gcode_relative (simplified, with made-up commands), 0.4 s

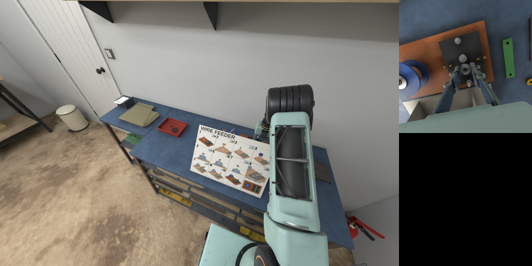R 652 26 872, 11 0 -99, -2 -100 0, 29. Base. Camera -5 165 1542, 65 26 -71, 37 -93 0

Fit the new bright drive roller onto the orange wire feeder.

G91 G1 X0.1 Y0.1 Z-4.6 A0.0 B0.0 C0.0 S0.0
